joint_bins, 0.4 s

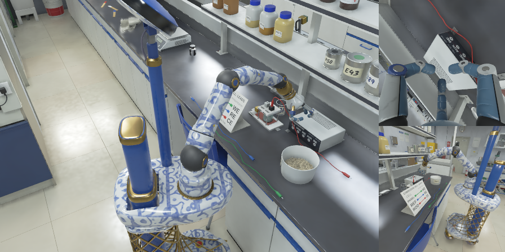R joints -53 44 -25 76 -20 41 -75, 646 301 1012, 60 -16 -79, -42 77 -48, 29, tips 0 -23 132, 20 11 132, -19 11 132. Torso joints 536. Base. Camera 2 -956 2022, 4 78 -62, 100 -8 -5

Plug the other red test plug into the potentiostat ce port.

172 164 139 80 136 154 75 53 128 128 128 128 128 128 128 128 128 127 128 128 128
